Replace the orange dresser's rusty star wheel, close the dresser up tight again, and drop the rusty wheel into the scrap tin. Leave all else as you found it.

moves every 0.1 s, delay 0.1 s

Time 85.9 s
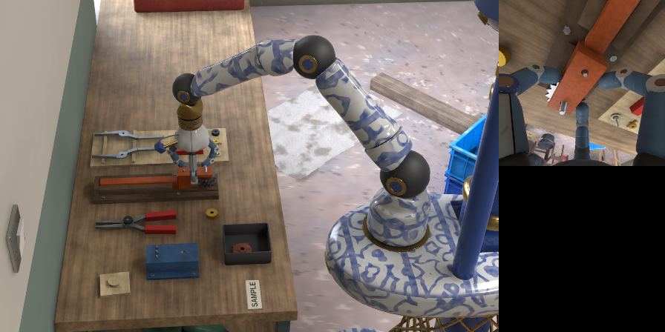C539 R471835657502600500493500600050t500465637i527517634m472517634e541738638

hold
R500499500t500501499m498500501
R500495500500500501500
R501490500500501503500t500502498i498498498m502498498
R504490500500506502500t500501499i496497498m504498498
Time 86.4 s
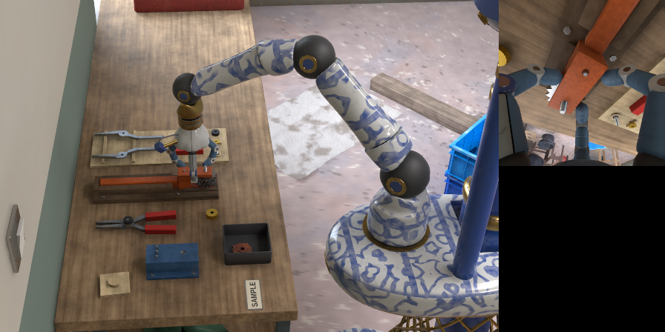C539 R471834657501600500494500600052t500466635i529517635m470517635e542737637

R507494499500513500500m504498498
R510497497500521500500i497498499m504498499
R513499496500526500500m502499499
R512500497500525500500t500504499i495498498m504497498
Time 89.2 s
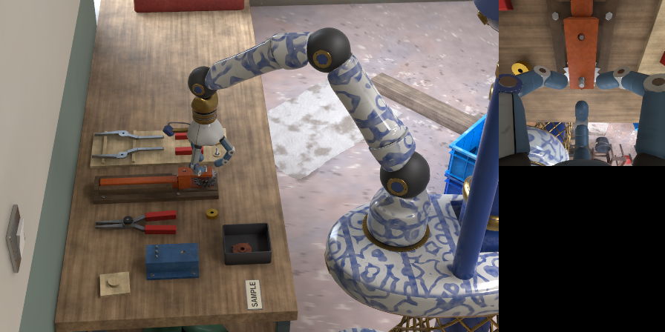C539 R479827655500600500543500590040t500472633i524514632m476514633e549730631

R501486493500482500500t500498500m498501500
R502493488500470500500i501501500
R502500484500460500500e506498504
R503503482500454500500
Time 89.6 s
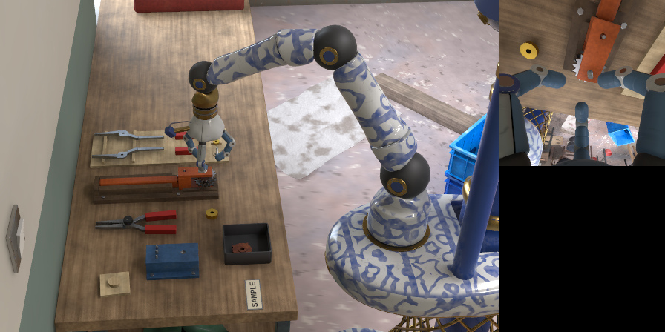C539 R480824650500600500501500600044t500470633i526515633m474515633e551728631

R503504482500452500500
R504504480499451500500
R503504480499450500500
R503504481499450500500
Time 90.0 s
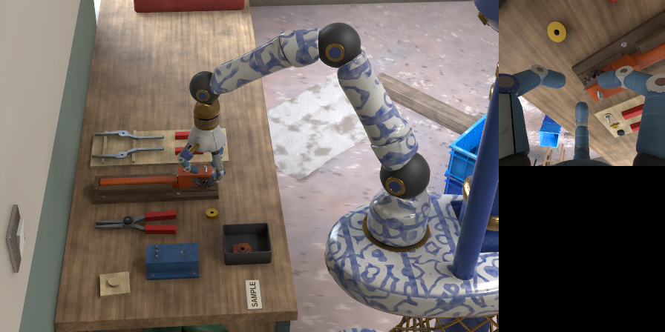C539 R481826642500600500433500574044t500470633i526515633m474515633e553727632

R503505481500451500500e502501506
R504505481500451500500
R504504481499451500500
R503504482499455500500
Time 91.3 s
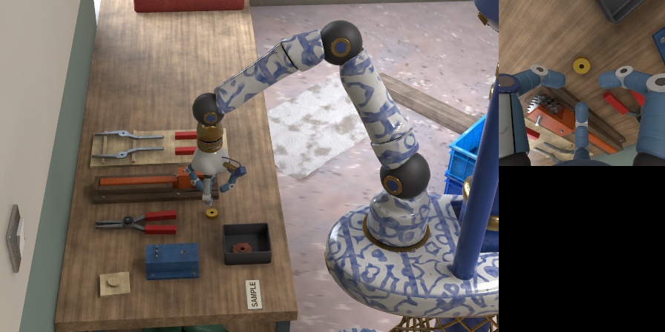C539 R483829628500600501408500460044t500470633i526515633m474515633e554728635

R500520500499500499500
R500525500
R501526500500500500500e489510508
R501524500
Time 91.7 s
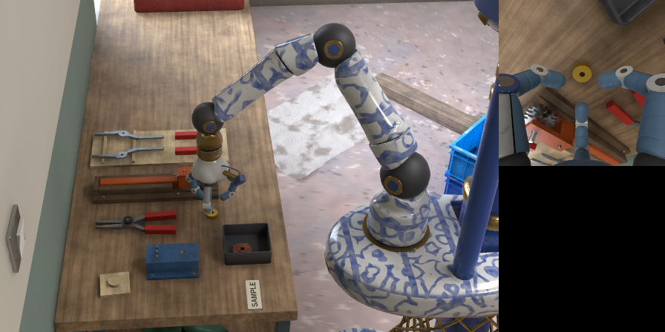C539 R483839628501600500408501460044t500470633i526515633m474515633e549732638

R500518500
R500513500t500504500i498499500m503499500
R500507500t500510500i493496500m508496500
R500503500t500512500i490494500m511494500
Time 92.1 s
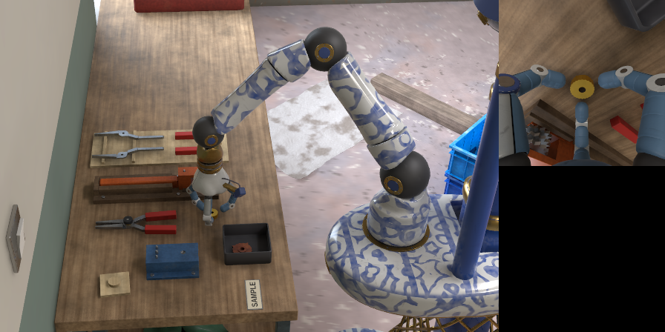C539 R483846628501600500408500461041t500472633i525515633m475514633e546734639

R500501500t500501499i498499499m502499499
Rt500502497i494497496m505497496
Rt500506495i490494492m509494492
Rt500509495i487493491m512493491
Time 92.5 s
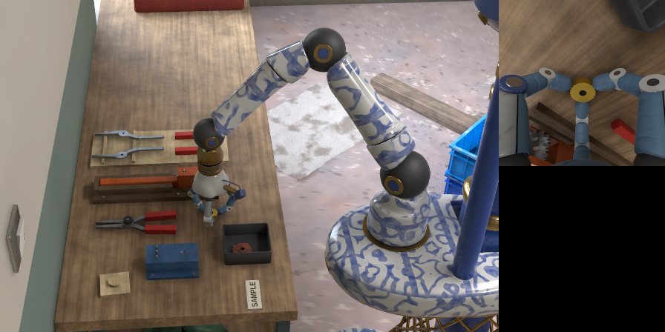C539 R483847628500600500408500460027t500479631i519511631m481511631e546734639

R500499500i489494493m511494493
R500492500t500508497i488493494m512494494
R500483500
R500474500m512494493
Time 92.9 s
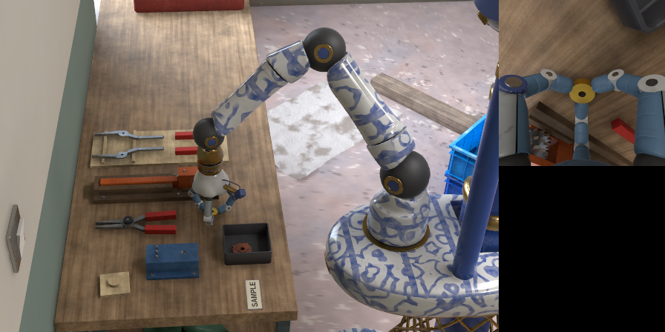C539 R483845628500600500408500461025t500480631i518511631m482510631e548733638

R500467500500499500500i488493492
R500465503500493500500
R499468505500485500500
R498475509500472500500
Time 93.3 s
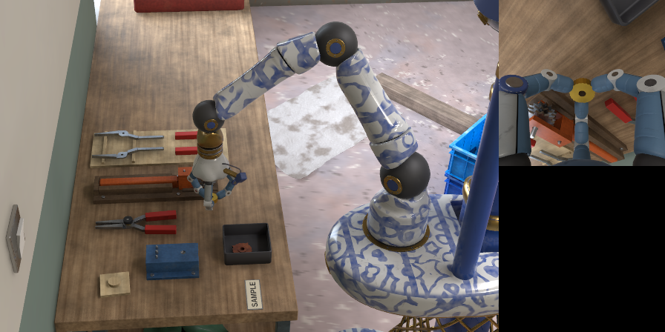C539 R483831629500600500411500454025t500480631i518511631m482510631e554728637

R498482512499461500500
R498489515499456500500e504506519
R498495516500454500500e502509521
R497498515500453500500
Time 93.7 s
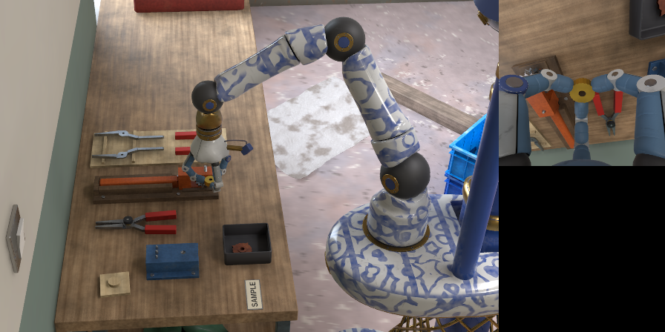C539 R482824635500600500452500412025t500480631i518511631m482510631e557730644

R497500514500452500500
R497501515500453500500
R498501515499453500500
R498501515499453501500
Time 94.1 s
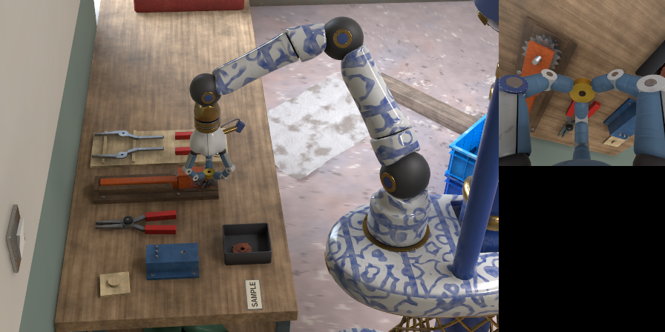C539 R481824641500600500522500402025t500480631i518511631m482510631e557735652

R497501515500453501500e501515521
R497502514500453501500t500508495m513495492
R498502514500454500500
R498501513500458500500
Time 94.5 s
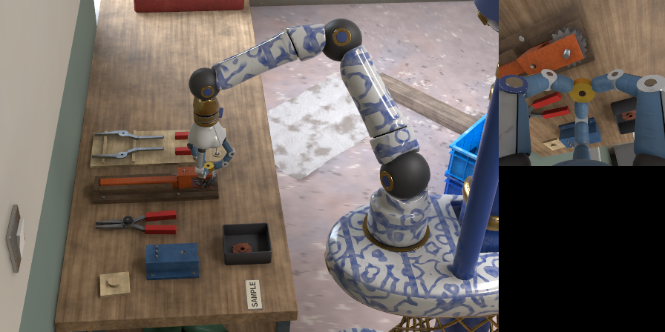C539 R480825648500600500580500441025t500480631i518511631m482510631e558741661

R498501511500464500500
R499500509500473500500
R499500506500483501500
R500500502500492501500
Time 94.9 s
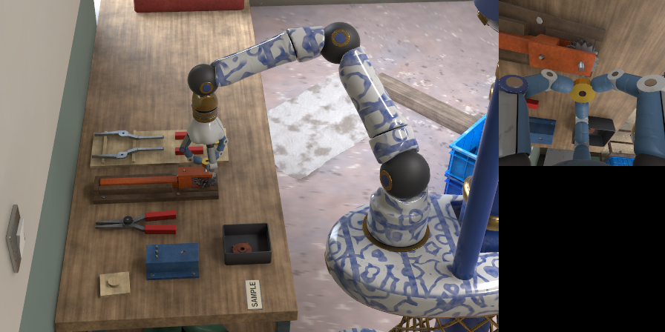C539 R479825652500600500599500485025t500480631i518511631m482510631e558745665

hold
hold
hold
R499500501
R498500503
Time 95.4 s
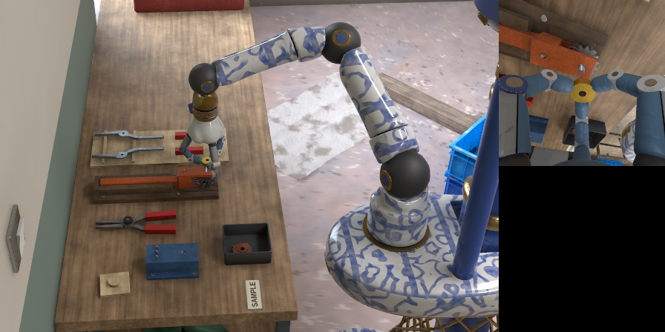C539 R479825653500600500599500489025t500480631i518511631m482510631e558745665

R498500504
R498499504
R498499504
R497500504
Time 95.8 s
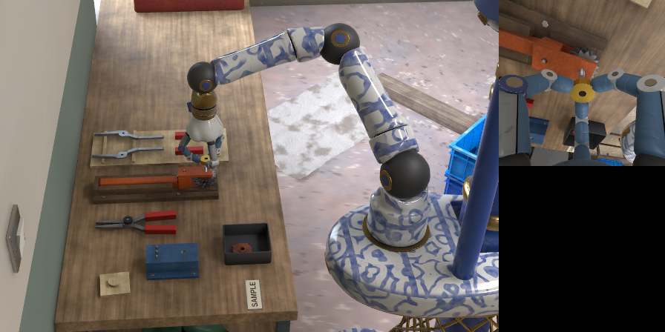C539 R478825655500600500599500489025t500480631i518511631m482510631e558746665

R498501503
R499502501500499500500
R500504500
R500505500
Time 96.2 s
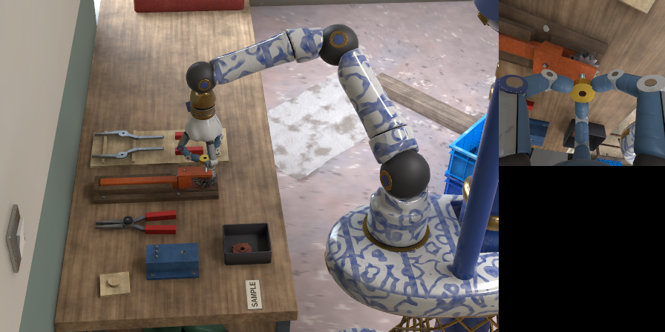C539 R478826655500600500599500490025t500480631i518511631m482510631e557747666

R500504500
R500504500
R500505500
R500505500
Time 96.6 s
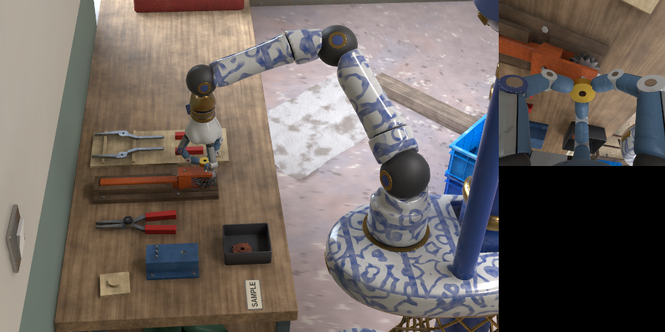C539 R478828656500600500599500490025t500480631i518511631m482510631e557748666

R500505500
R500504500
R500504500
hold
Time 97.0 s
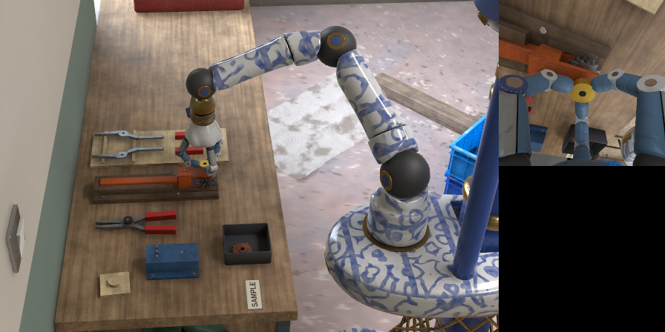C539 R478831655500600500599500490025t500480631i518511631m482510631e556748666

R500501500
hold
hold
R500500500500518499500t500509496i485491489m516494490e499499499
R500500500500536499500t500509495i484491488
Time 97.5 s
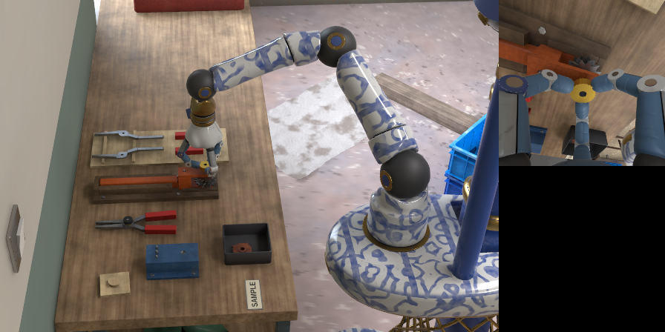C539 R478831655500600500599500486025t500481630i518511631m482511631e556748666

R500500500500546500500m516493489
R501500500500551500500
R501500500500552499500
R500500500500553499500e497491488
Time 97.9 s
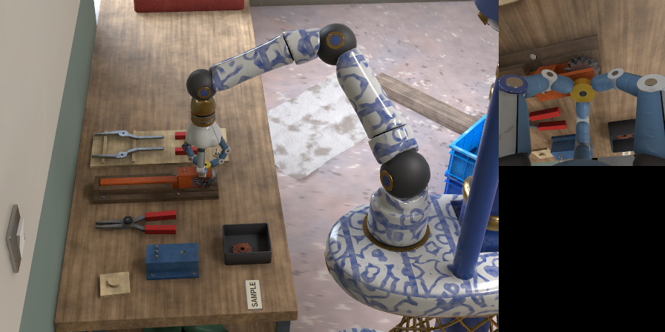C539 R478831656500600500566500425025t500481630i519510631m483511631e555743661

R500500500501553499500
R501500500501553499500
R500500500500553500500
R500500499500553500500
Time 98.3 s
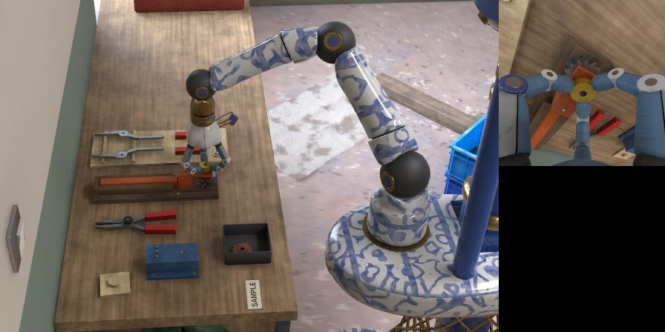C539 R478831656500600500491500400025t500481630i519510631m483511631e554739655

R500500499500553499500i482493488m515492490e497494488
R500500499500553499500
R500500499501553500500
R500500499501553500500
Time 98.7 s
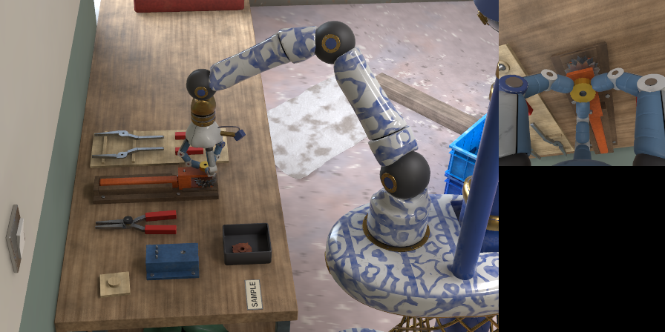C539 R478831656500600500422500437025t500480631i519510631m483511631e552735649

R499500500500553499500
R499500500500553499500e496497490
R499500500501553500500
R499500500501553500500
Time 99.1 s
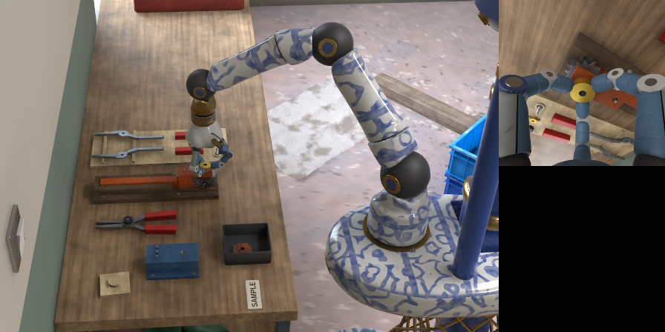C539 R478831656501600500401501513025t500480631i519510631m483511631e551733643

R499500500500553500500
R499500500500553500500
R499500500501553499500
R499500501501553499500e496499491
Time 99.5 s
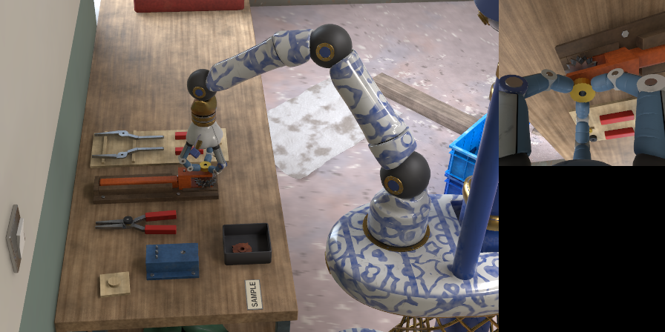C539 R478831655500600499441501581025t500480631i518510631m483511631e548732637

R499500501501553500500
R499500501501553500500
R499500501500553499500
R500500501500553499500
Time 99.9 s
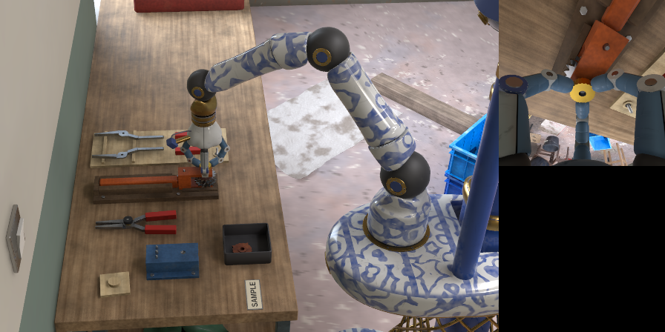C539 R478831655500600500518500598025t500480631i518510631m483511631e547731633

R500500501501553499500t500510495i482494487m515492489
R500500501501553499500
R500500501501553500500e497500491
R500500501501553499500
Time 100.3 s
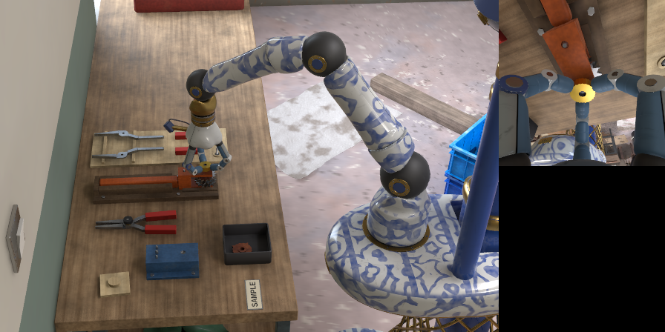C539 R478831655500600499583500555025t500481631i518511631m482511631e545731628

R501499501501553499500
R501499501501551499500
R501500500500543499500
R501500500500534499500e492503481
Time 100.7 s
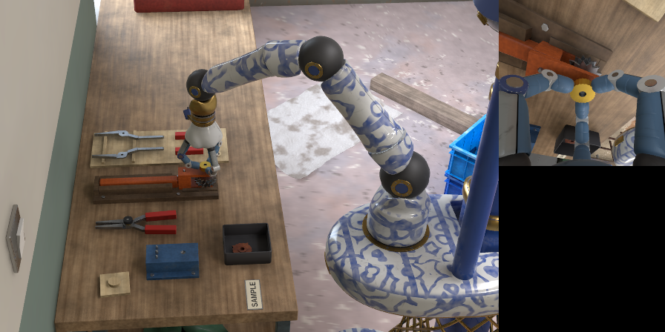C539 R478831656500600500598500481025t500481631i517511631m482511632e543732623

R501500500500525499500t500505498i491496495m509496495e488505472
R501500500501515500500t500500501i500499500m501500500e489506475
R501500500501506500500t500499500i501500500m499500500e494505484
R500500500500499500500t500498500i501501500m499500500
